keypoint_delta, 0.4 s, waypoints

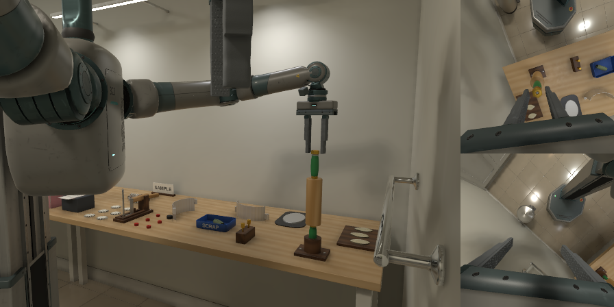R -4 -37 375, 0 100 0, -14 0 99, 128. L 294 117 1139, 0 100 0, -80 0 60, 42. Base. Camera 491, 0 11 99, 100 0 0

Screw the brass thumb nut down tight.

R500500500501500500501500500 L500480500492500507508500493 B500500500
